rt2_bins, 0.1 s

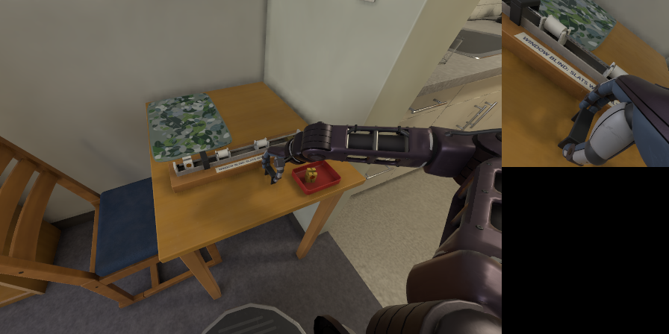R 476 -176 783, -3 17 -99, 99 16 0, 45, tips 13 11 104, 20 70 106, 5 68 106, -9 34 55, -18 33 50. Base. Head -15 47. Camera 128 -23 1209, 66 -17 -73, -26 -97 0

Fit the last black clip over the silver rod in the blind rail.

0 128 128 128 128 128 128 137 128 128 128 128 127 128 128 126 128 128 128 128 128 128 128 128 128 128 128 128
